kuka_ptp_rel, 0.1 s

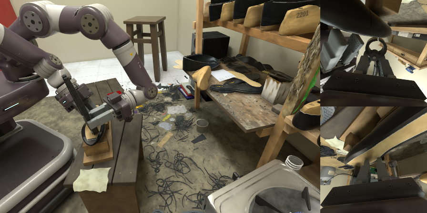R joints -68 18 63 60 120 -34 -77, 343 217 404, 57 11 -81, -25 97 -4, 21. L joints 25 59 22 76 -135 -101 17, 379 168 444, -34 -93 -10, 94 -34 0, 29. Torso joints 206. Camera 791 -96 785, -42 71 -56, 87 50 -3

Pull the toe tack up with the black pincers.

R: PTP_REL {A1 0.08, A2 0.42, A3 0.00, A4 -0.29, A5 -0.16, A6 0.10, A7 0.13}
R: GRIP(21.0)
L: PTP_REL {A1 0.06, A2 0.70, A3 -0.25, A4 -0.52, A5 0.18, A6 -0.90, A7 0.31}
L: GRIP(0.9)
